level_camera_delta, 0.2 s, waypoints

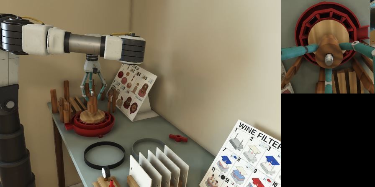R -225 499 1160, -1 100 0, -99 -1 17, 45, tips 0 -28 198, 27 15 199, -24 15 199. Base. Camera 674, 2 37 93, 100 -6 0

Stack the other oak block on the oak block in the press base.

R500500500500500500560t500454506i534520505m459523505
